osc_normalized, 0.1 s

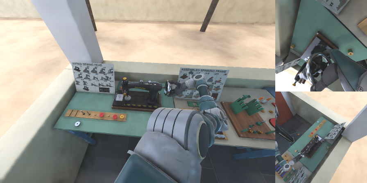R 178 -629 230, 88 47 1, 1 0 -100, 96, tips 16 -16 121, 21 114 119, 4 114 123, -13 110 120, -28 105 101. Base. Head -57 50. Camera 91 -72 797, 35 -53 -77, -84 -55 0

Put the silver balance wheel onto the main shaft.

[0.000, 0.000, 0.008, 0.000, 0.000, 0.000, -1.00, 0.000, 0.000, 0.000, 0.000, 0.000, 0.000, 0.000, 0.000, 0.000, 0.000, 0.000, 0.000, 0.000, 0.000, 0.000, 0.000, 0.000, 0.000, 0.000, 0.000]
